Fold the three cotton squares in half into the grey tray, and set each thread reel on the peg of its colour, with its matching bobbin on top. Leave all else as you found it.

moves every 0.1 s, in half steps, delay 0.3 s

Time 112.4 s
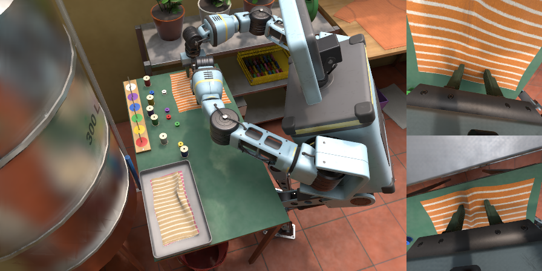C556 R496746506499600500597501526042e569687528 L507747461499600500597501526041e524691386

R500508500502500499495 L497508499500500500496
hold
R501510502
L500508500
R501510502499500498497 L500508500500500500497
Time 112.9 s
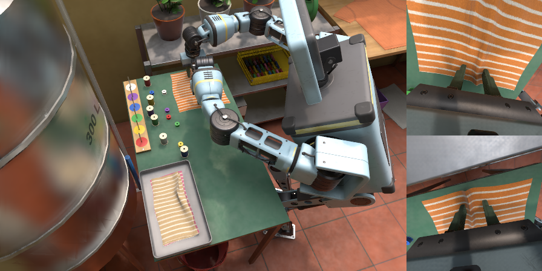C556 R496746506500600500597500526037e569687528 L506747461499600500597501526037e524691386

hold
hold
hold
R500510500502500499495 L497510499500500500495
hold
L500508500
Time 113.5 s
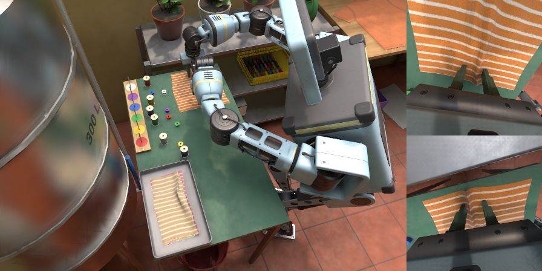C556 R496746506500600500597500526035e569687528 L507747461499600500597501526035e524691386

hold
R501510502499500498496 L498508501499500498496
hold
L500508500
hold
R501508502502500499496 L500508500500500500497
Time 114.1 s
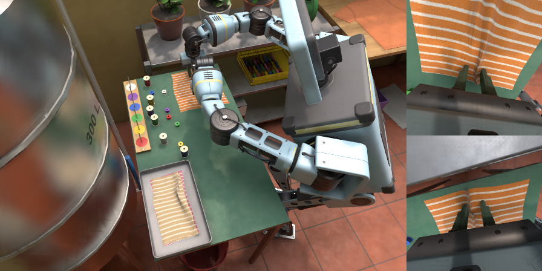C556 R496746506500600500597500525027e569687528 L506747461500600500597500526026e524691386

R501510502
hold
hold
R501510502499500498496 L500508500500500500495
hold
hold
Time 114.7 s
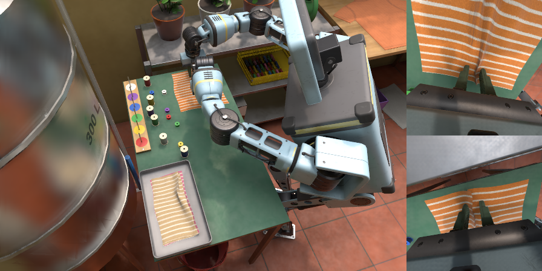C556 R496746506499600500597500525024e569687528 L506747461499600500597501526024e524691386

hold
R501510502502500499495 L499510498499500498497
hold
L500508500
hold
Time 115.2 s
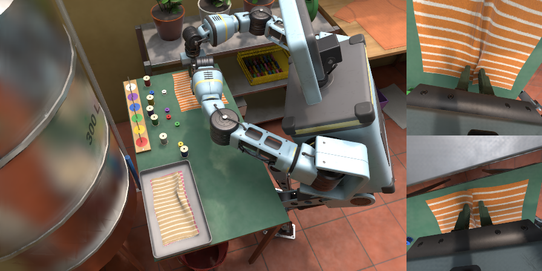C556 R496746506499600500597500525017e569687528 L506747461499600500597501526017e524691386

R501508502499500498496 L500508500500500500495
hold
R503510501 L497508499
hold
R503510501502498499496 L497508499500500500497
L497508499500500500497
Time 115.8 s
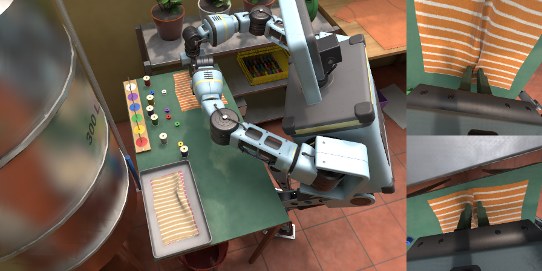C556 R496746506499600500597501525013e569687528 L507747461499600500597501526013e524691386

R501510502499500498500
hold
R501510502501500497497 L497508499498500501497
R501510502502500499497 L497508499498500501504
L496508498500500500490
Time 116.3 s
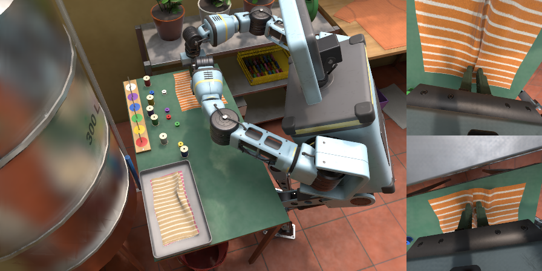C556 R496746506499600500597501526011e569688528 L507747461499600500597500525011e524691386

hold
R500510500499500498495
R500510500499500498495
hold
L496510498
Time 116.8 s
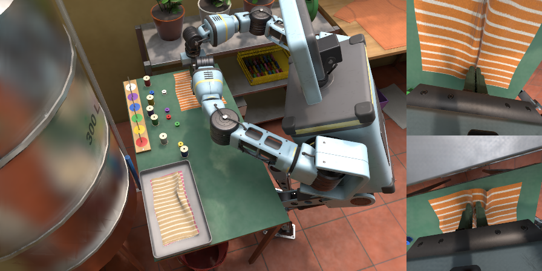C556 R496746506499600500597501526002e569688528 L507747461500600500597500525002e524691386

hold
L496508498
hold
hold
R500508500
hold
R500510500
hold
hold
hold
hold
R500508500
hold
R500510500
hold
hold
hold
hold
hold
R500508500
hold
R500510500
hold
hold
hold
hold
R500508500
hold
R500510500
hold
hold
hold
hold
R500508500
hold
R500510500
hold
hold
hold
R500508500
hold
R500510500
hold
hold
hold
hold
R500508500
hold
R500510500
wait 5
R500502500 L496502498
R498494501 L496494498
R497484499 L499482498
R499476498 L503474501
R499470498 L503468501
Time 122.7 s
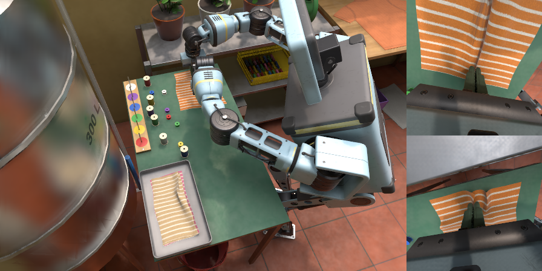C556 R496745506500600500597500526002e569687528 L506747461499600500597501525002e524691386

R497466499502500499500 L503464501499500498500
R499462498 L502458499
R501460497 L502456499
R502454499500502500500 L501450497
R502450496 L499450496500502500500
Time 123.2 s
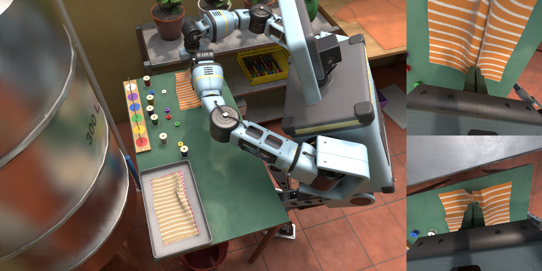C556 R496737505500600500597500526002e569684527 L507738461500600500597500526002e524686386

R502450496500502500500 L501448494
R504452495500504500500 L502448492498502501500e502468496
R504454492 L502450492e503466493
R505456489 L500456490499502498500
R504460488500504500500 L501460487499504498500
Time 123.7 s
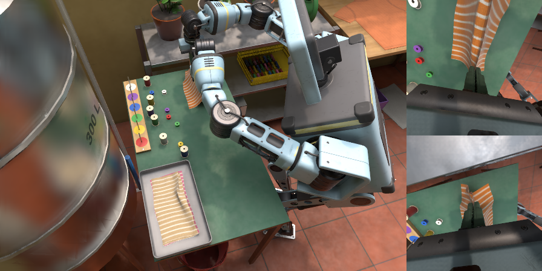C556 R496724504500600500597500524002e569678527 L507723459500600500597501524002e525679386

R504468485500506500500 L500466483500506500500
R507470478500508500500 L500468476501508502500
R510470469498510501500 L497468468499510503500
R513470462499510503500 L496470459498510501500
R514472457501510502500e500478493 L497474453498510501500
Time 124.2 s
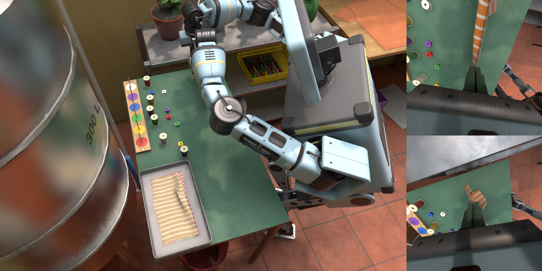C556 R498713500500600500598500519002e568674525 L507713455499600500598501520002e524673382

R515476451500510500500e499478491 L497476449500510500500e485478450
R517480450498510501500 L497480446500510500500e488470443
R518486452498510501500 L498486448499510503500e489476442
R516490453499510503500 L498490451499510503500
R516496453501510502500 L497496453498510501500
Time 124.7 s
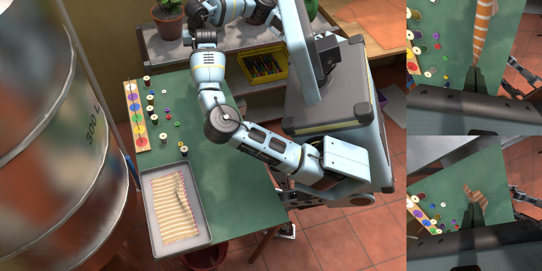C556 R502706488498600500599502510002e568669523 L507705442498600499599502511002e520668369

R515498455500510500500 L498500455500512500500
R515500455500512500500 L498500455500512500500
R517500454498512501500 L499500457500512500500
R518500456498510501500 L499500457500512500500e498488455
R517500457500512500500 L499500457498512501500e503478452
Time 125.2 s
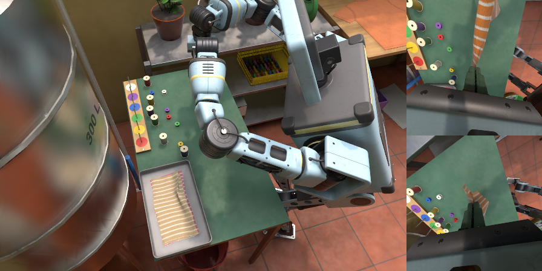C556 R506705475497600501600503500002e567667521 L506704429496600500600504500002e517667356

R518500456500512500500 L501498456498510501500e503486454
R520500455500510500500 L499500457500510500500e501496456
R520500455500510500500 L501500458500512500500
R519500458500512500500 L501498458500512500500
R517500461498510501500 L501498463500510500500
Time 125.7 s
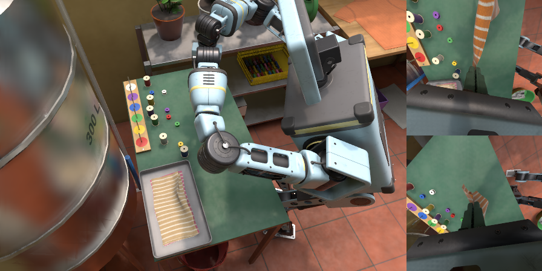C556 R511705463497600501599504489002e564665517 L507704417496600500599504489002e517665343

R517500464498508501500 L500500468500508500500
R516500470500508500500 L501502473498508501500
R512500475500506500500 L500500476498506501500
R510500479500504500500 L501500480500504500500
R508500483500504500500 L501500484500504500500
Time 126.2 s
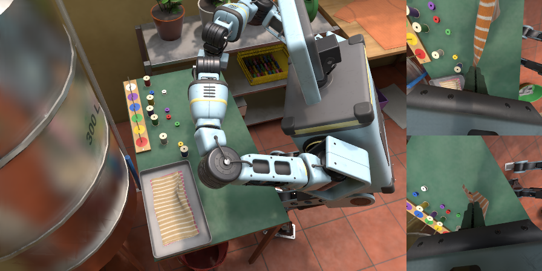C556 R516705453496600501598504480002e562664514 L507704408495600500598505480002e517666333

L502500492
hold
hold
R500500500
B500500501
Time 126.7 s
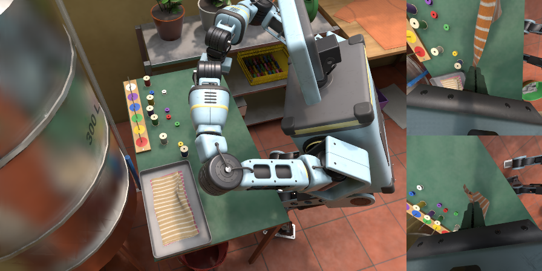C556 R518705449496600501597504477002e561663512 L507704404495600500597505477002e518667330

B500500509
B500500522
L499500498 B500500537
B500500550
B500500560
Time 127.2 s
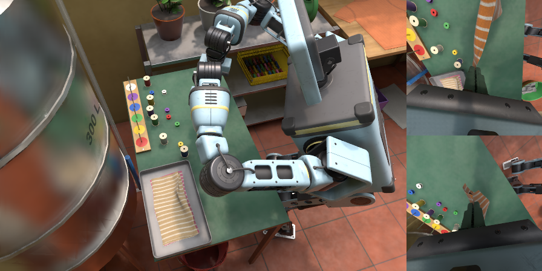C556 R516705446496600501598504480002e558663510 L507704401495600500598505480002e520667327

B500500567
B500500571
B500500571
B500500568
B500500562
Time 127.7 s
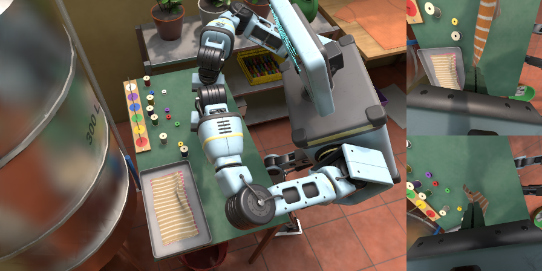C556 R509705418496600500600504503002e535663490 L510704372495600499600505503002e540667303

B500500553
B500500542
B500500528
B500500514
hold
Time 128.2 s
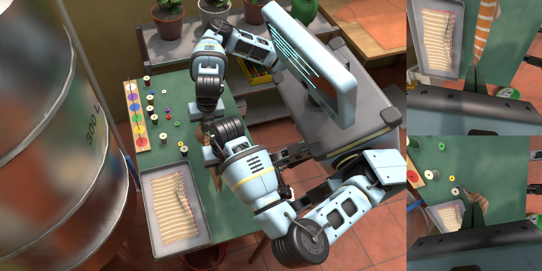C556 R508705391496600499597504525002e518663466 L520704346495600498597505525002e564667285

hold
hold
hold
hold
R495500493 L495500493
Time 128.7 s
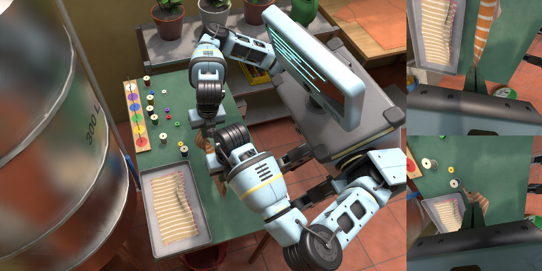C556 R509705388496600499596504527002e516663464 L521704343495600498596505527002e566667284

R491500484499500503500 L491500484499500503500
R486500476 L486500476
R484500472499500503500 L484500472499500503500
R480502470498500504500 L479500469498500504500
R476500465499500506500 L476500465499500506500
R472500463499500506500 L472500463499500506500
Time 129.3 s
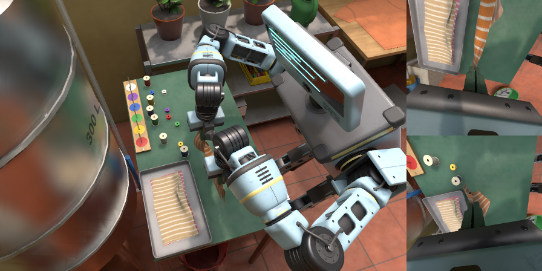C556 R506705384495600499596505527002e516663459 L519704339494600498596506527002e568668282

R470502460497498507500 L468502461499500506500
R466502461497498507500 L466502461499498506500
R464500462497500507500 L464502462497498507500
R462500466497500507500 L461502464497500507500e505496497
R461502468497500507500 L461502468500500507500e502498499
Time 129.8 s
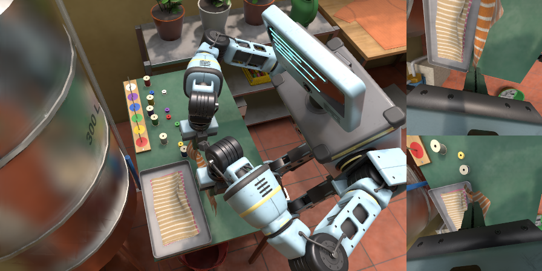C556 R499705374490599497596511528002e516663449 L512704329490599496596511527002e570669279

R460502469498500508500 L459500472500500507500
R459502472498500508500 L457502473497500507500
R455502477497500507500 L455502477497500507500
R453502481497500507500 L454502483498500508500
R452502482497500509500 L450504483498500508500
